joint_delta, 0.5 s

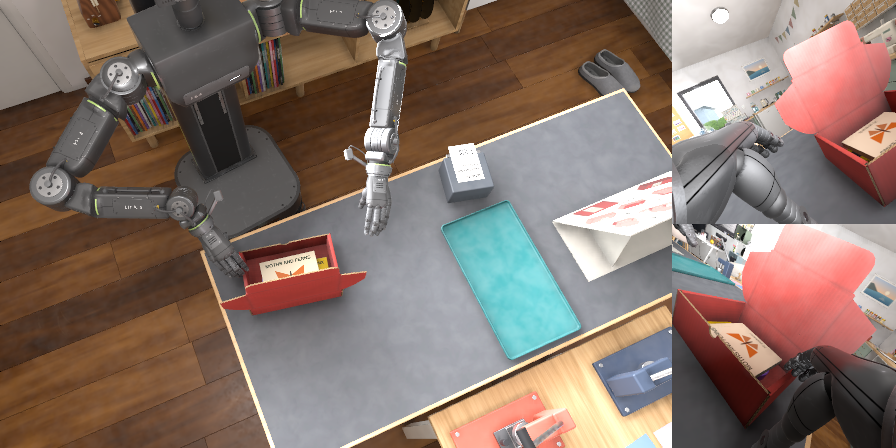R joints 73 62 -84 121 36 -55 76, 538 -180 76, 21 21 -95, 98 2 22, 81, tips 12 -11 103, 18 89 104, 3 90 104, -10 90 102, -24 88 86. L joints 109 46 -127 93 73 -4 47, 640 148 130, 26 -42 -87, -84 35 -42, 81, tips 13 11 103, 18 -89 104, 4 -90 106, -11 -90 102, -23 -87 86. Torso joints 688. Base. Camera 1031 -221 1440, -30 21 -93, 53 85 3

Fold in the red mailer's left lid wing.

R497495497492504503498500t500500500m500500502l500500500 L444209349089300740907500t500500500i500500500m500499500r500500500l500498500 B500500500
